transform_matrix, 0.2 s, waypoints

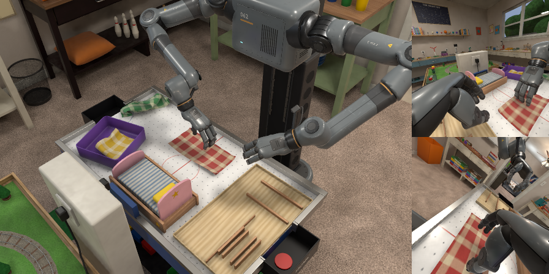R 417 -20 66, -1 1 -100, 0 100 1, 71, tips 16 3 124, 28 91 124, 6 91 125, -17 91 121. L 435 233 176, -2 -59 -81, -93 30 -20, 25, tips 17 -26 123, 25 -67 124, 6 -67 124, -14 -67 121. Base. Camera 1137 750 1070, -50 -52 -69, -70 72 -4
right matrix: -1.000 0.005 -0.007 0.417 0.005 1.000 0.008 -0.020 0.007 0.008 -1.000 0.066; gripper: 0.071; thumb: 0.016 0.003 0.124; index: 0.028 0.091 0.124; middle: 0.006 0.091 0.125; ring: -0.017 0.091 0.121
left matrix: -0.365 -0.931 -0.018 0.435 -0.748 0.305 -0.590 0.233 0.554 -0.202 -0.807 0.176; gripper: 0.025; thumb: 0.017 -0.026 0.123; index: 0.025 -0.067 0.124; middle: 0.006 -0.067 0.124; ring: -0.014 -0.067 0.121
base: 0.000 0.000 0.000

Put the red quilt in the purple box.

right matrix: -1.000 -0.018 -0.012 0.416 -0.018 1.000 0.000 -0.017 0.012 0.000 -1.000 0.044; ring: -0.016 0.091 0.121
left ring: -0.015 -0.068 0.121
